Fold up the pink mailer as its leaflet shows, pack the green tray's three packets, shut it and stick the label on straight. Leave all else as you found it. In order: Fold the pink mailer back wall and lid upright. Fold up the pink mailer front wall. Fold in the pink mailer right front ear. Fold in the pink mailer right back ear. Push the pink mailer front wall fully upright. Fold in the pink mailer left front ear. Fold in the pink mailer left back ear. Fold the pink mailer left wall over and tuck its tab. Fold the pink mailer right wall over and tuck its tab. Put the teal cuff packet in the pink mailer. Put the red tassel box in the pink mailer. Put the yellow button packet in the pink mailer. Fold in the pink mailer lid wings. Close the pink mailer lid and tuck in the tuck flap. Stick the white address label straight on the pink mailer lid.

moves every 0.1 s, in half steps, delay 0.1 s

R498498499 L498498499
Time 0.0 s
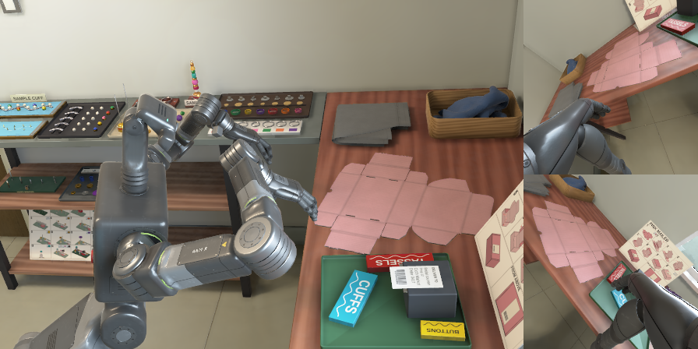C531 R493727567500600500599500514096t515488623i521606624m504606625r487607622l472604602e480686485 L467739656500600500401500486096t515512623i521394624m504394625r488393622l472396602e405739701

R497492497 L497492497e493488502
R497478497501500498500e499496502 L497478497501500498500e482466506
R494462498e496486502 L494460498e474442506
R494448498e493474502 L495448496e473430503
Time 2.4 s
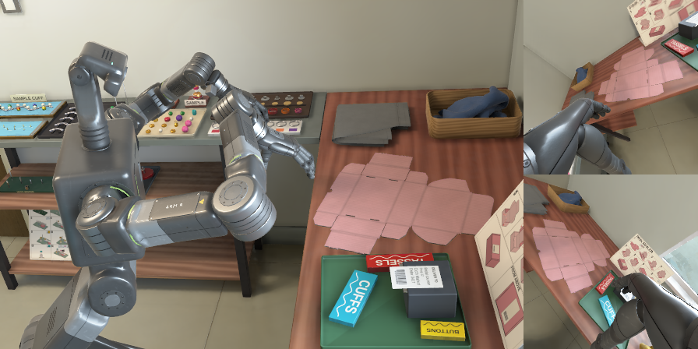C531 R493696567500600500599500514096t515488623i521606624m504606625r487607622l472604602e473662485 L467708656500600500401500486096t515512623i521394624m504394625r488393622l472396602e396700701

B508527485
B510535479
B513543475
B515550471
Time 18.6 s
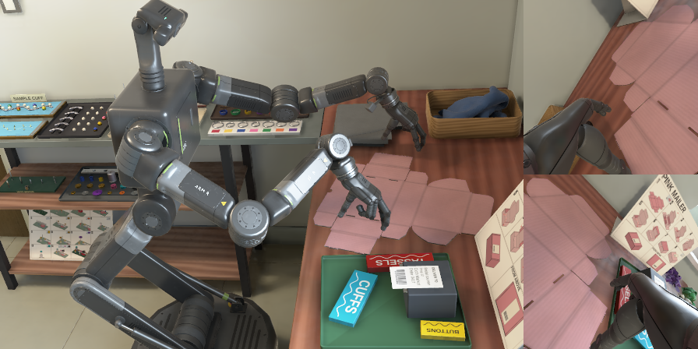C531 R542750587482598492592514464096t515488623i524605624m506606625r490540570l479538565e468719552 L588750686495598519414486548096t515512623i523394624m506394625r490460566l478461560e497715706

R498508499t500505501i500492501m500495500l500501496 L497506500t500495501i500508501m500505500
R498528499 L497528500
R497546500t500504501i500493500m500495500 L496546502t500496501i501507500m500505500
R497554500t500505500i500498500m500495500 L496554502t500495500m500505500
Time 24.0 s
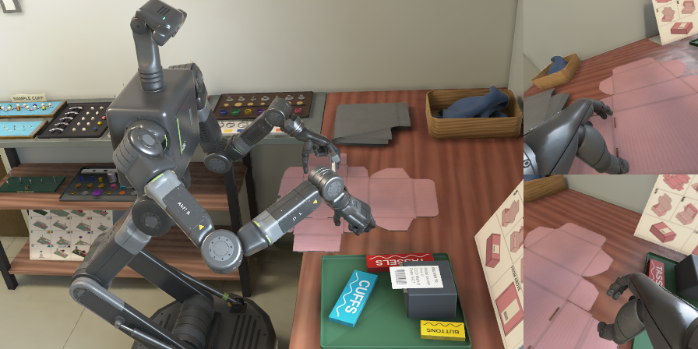C531 R535755590480587545596527491052t515514624i523581625m506582625r490540566l479539559e452729540 L521759672509594467401505488084t515502624i524404626m506403625r490459566l479461560e436762713

R553492490556512506500 L447504417456468486500e418504500
R553494490553512506500 L452512427461470487500e425500501
R553494490553512506500 L463524442467476490500e438496507
R553494490554512507500 L476534461478486495500e462494520
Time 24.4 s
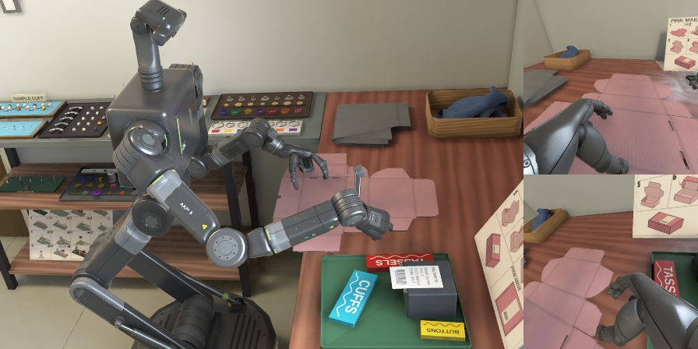C531 R546753589481563575594534496056t515511624i523582625m507582625r490540566l479539559e456730545 L511760655527580446407507464084t515502624i524404626m506403625r490459566l479461560e420764712

R552496492554510507500 L490536484490494497500e483494525
R542496494543508505500 L496528499495498490500e479492524
R521500500521506503500 L496518505495500478500
L492512503496500465500t499500500
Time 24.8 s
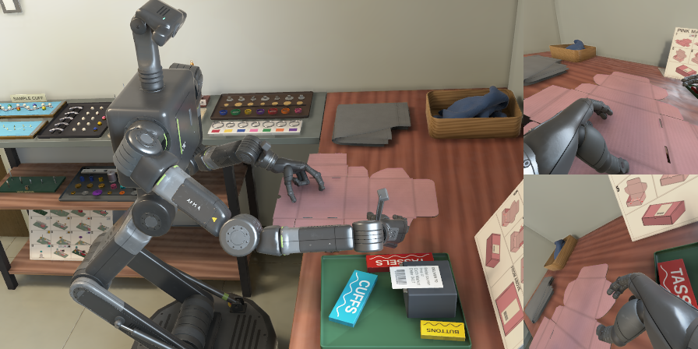C531 R557751588484531594592538503056t515511624i523582625m507582625r490540566l479539559e464727554 L509766649535572440410508457084t516503624i524404626m506404625r490459566l479461560e413763716

L492514503494500461500e426486497
L493514502493500459500e434486491
R501500498 L495514503494498458500t497500500e437486478
R504500514500500500500 L494512500496500468500e449490467
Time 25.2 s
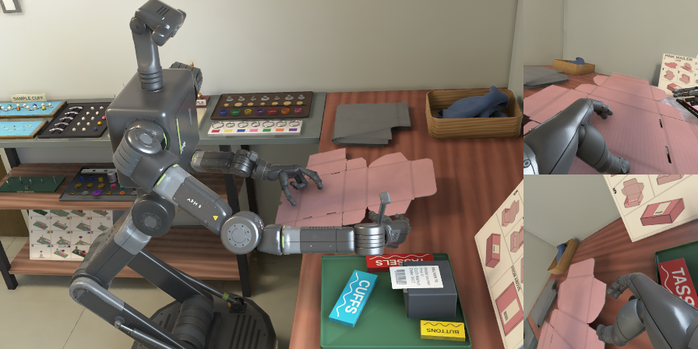C531 R557751588486529595592538502056t515511624i523582625m507582625r490540566l479539559e464727554 L507767650552558437415529456084t517503624i524404626m507404625r490459566l479461560e400760717

R507498538 L497510500t496499500e471496475
R509500558 Lm499501501e490500487
R512498563
R510500562 Lt496501500
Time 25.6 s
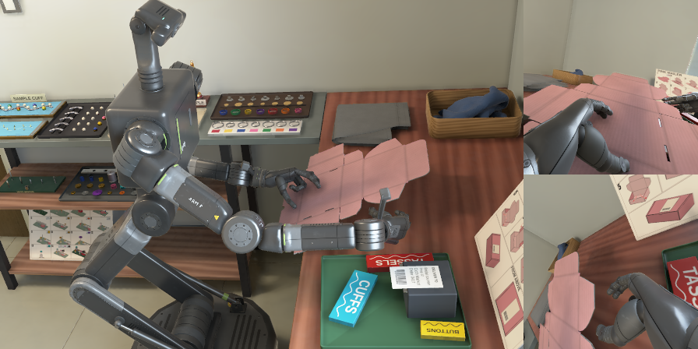C531 R558750594486528595592538503056t515511624i523582625m507582625r490540566l479539559e465728557 L507768649559548435419540456084t517502625i524404626m507402625r490459566l479461560e393758713

R510500562 Lt495501500m499502501
R508498549 L507500501502498510500
R501492527500500497500 L511498502505498528500m499503500
R496490507498498496500 L513496500509500542500t498498500i500501500m500502500
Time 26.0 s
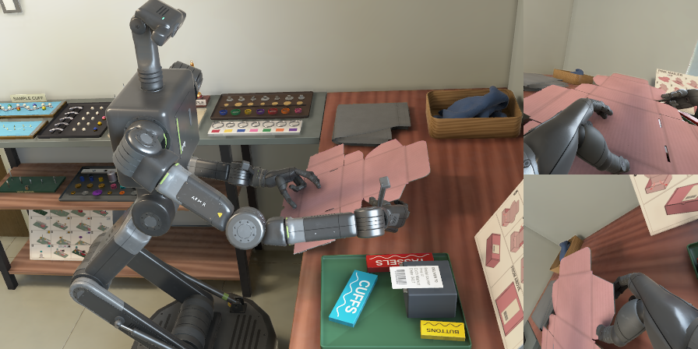C531 R560750606485529595592538503056t515511624i523582625m507582625r490540566l479539559e466729562 L507767650559549436419538455084t516502625i524404626m506403626r490459566l479461560e394759714

R494488500498498496500 L513496500511500549500t500490501i500504501m500504500r500500498l500500498
R494486500498498496500 L510500501507502551500t500483501i500508501m499506500r500500497
R493486499498498496500 L508506499501502551500t501488500i500505500l501500497
R483476501496496489500i501499500 L504512498499502541500t500509499i500496499m497498501r500500502l500500501
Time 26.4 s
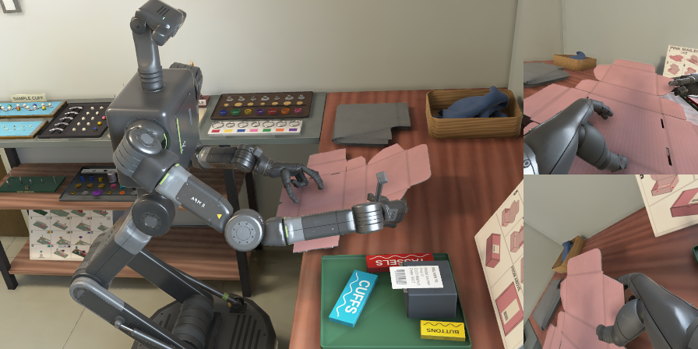C531 R559748607485530594593536503056t515511624i523583625m507582625r490540566l479539559e465730561 L508766650542567439411515456072t515494626i524408626m509405625r490459564l479461558e412761722

R465456504491492479500 Li500493499m497498501r500500502
R445440506488490474500 Lm496498502
R434438509487490475500i501498499 Lm495498502r500500501
R427444511486490480500
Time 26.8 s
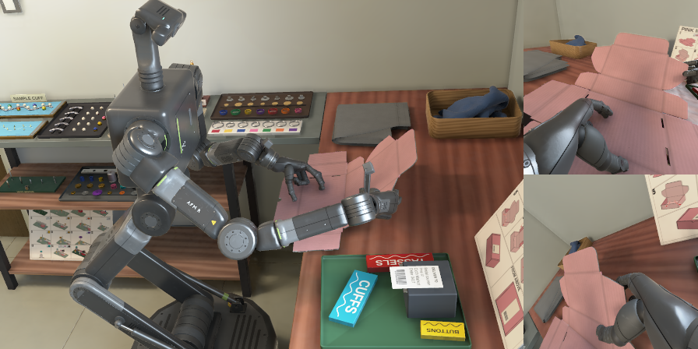C531 R553741608485537592597525506057t515511624i524584625m507582625r490540566l479539559e459734556 L509766650532572438410502456083t515502625i524404625m511404624r490459565l479461559e419762721

R426450513485492484500i500496500 Lm494499502
R423458513485492490500 L501516498m493500502
R422466514482492493500i500496500 Lm493500502
R418476516483492496500i500496500 Lm492500502
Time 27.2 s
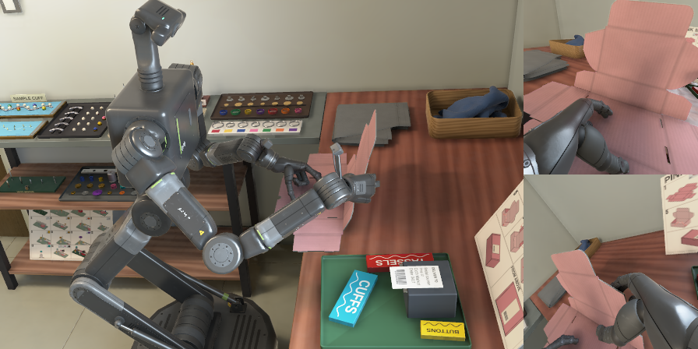C531 R537732610486549586599514508057t515511624i524583625m507582625r490540566l479539559e451737548 L508766650532572438410502457084t515503625i524404625m509403625r490460566l479461559e419762721

R416484515483494496500
R416496515481494497500 Lm492501502
R418504516480494499500
R419514517479494503500 Lm492501501
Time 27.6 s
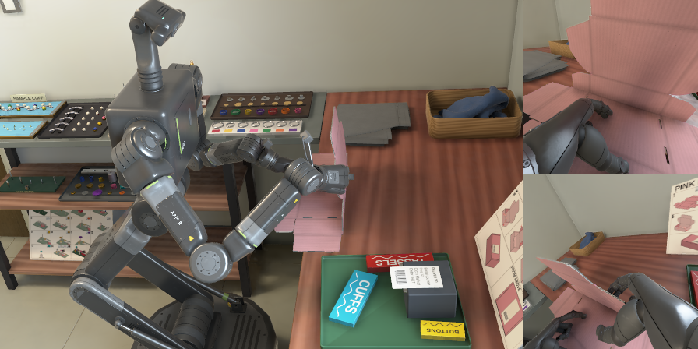C531 R522729612484558580599512510056t515511624i524582625m507583625r490540566l479539559e443738541 L508766650532572438410503457084t515503625i524404625m508403625r490460566l479461559e419762721

R420524516479494503500
R424532514477494502500m500498500
R426542515477494502500i500502500 Lm492502501
R447534512483496501500m499497500 L502518501499500510500
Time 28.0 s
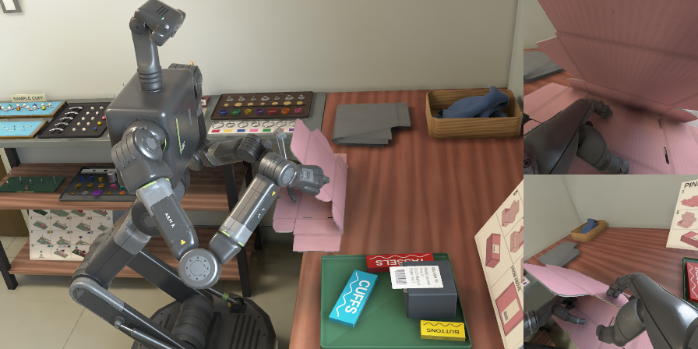C531 R505733615482570569598514512056t515511624i524580625m507585625r490540566l479539559e437738536 L508765649532572438410503457084t515503625i524404625m507403626r490460566l479461559e419762721

R475520508m499496500
R517494499503500500500
R560468491517502502500 L500520503
R595454484526504501500
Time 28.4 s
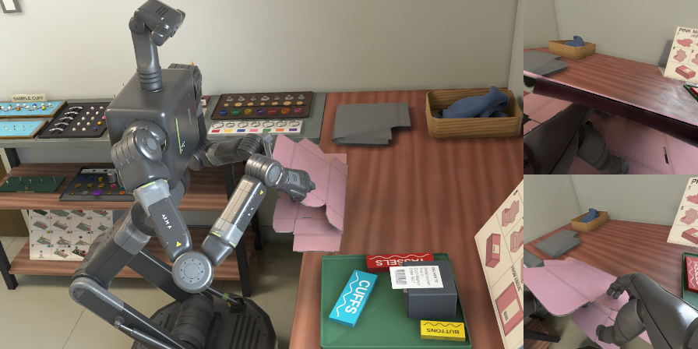C531 R497738616480575563598516512056t515511624i524582625m506581625r490540566l479539559e434739535 L509765649532572438410503457084t515503625i524404625m506403626r490460566l479461559e419762721

R609458480530506499500 Lm493503501
R613474482530506499500m501500501
R615492483527508502500m501501501
R618510483526508504500
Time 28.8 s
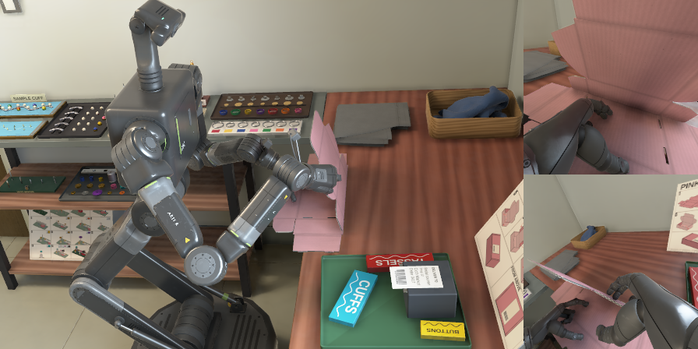C531 R517730613482562576598513512055t515511624i524582625m506581625r490540566l479539559e442737540 L509765649532572438410503457084t515503625i524404625m506403625r490460566l479461559e419762721

R615526483525508505500m500501500
R588528486519508506500 Lm494503501
R546516495m500501499 Lm494503500
R514504499
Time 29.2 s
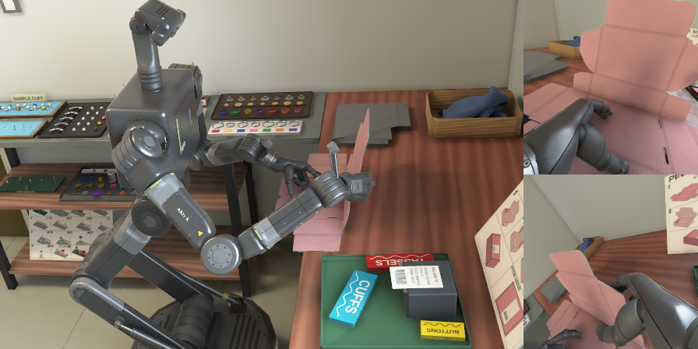C531 R538732610484547587598515510056t515511624i524582625m507582626r490540566l479539559e452737548 L509765649532572438410503457084t515503625i524404625m506403625r490460566l479461559e419762721

hold
R500500500500500500500
R502500501
Lm494503502
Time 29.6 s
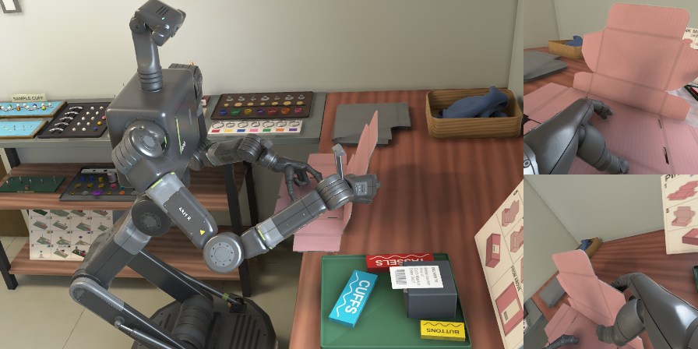C531 R540733609485547587598515509056t515511624i524582625m507582625r490540566l479539559e452737549 L509765649531572438410503457084t515503625i524404625m506403625r490460566l479461559e419762721

R507502498
R529518475507504504500 Lm494503502
R551532447513506509500
R546536416512506510500 Lm494504501
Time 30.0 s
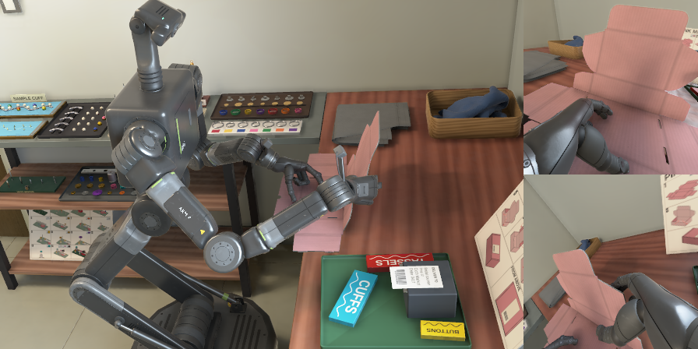C531 R541733609485546587598515509056t515511624i524582625m507582625r490540566l479539559e453736549 L509765649532572438410503457084t515503625i524404625m506403625r490460566l479461559e419762721

R527526404508504509500
R509514431
hold
hold
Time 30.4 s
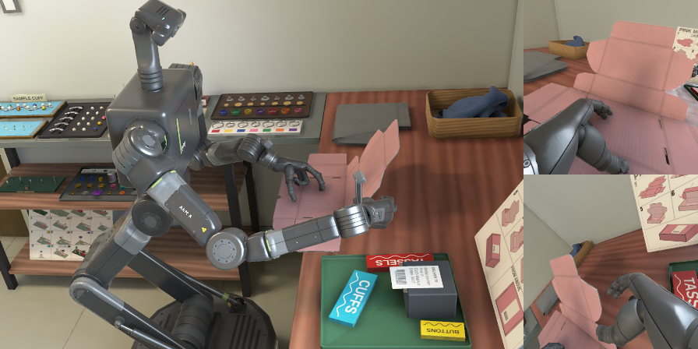C531 R548739591485538591597521507056t515511624i524582625m507583625r490540566l479539559e455733548 L509765649532572438410503457084t515503625i524404625m506404625r490460566l479461559e419762721

R503500503
hold
R502500501
hold
R497500503498500499500 L499516502t500499500i500503500m497504501
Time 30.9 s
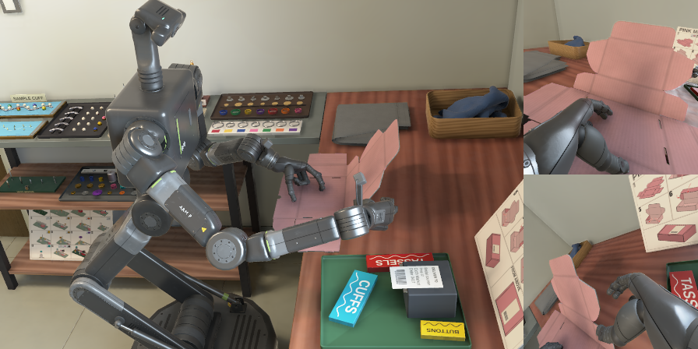C531 R548739591485538591598521507056t515511624i524582625m507583625r490540566l479539559e455733548 L509765649532572438410503457084t515503625i524404625m506404625r490460566l479461559e419762721

R475506508488502492500 L497504503499500510500t500496500i500504500m499504500
R450510512476506485500 L499490504501504508500m499504500
R432512515469506481500 L503480508506518505500t500492501i500504501m499506500r500500499
R428510517467506480500 L508476512513534500500t501479500i499511501m500512500r500500497l500499498
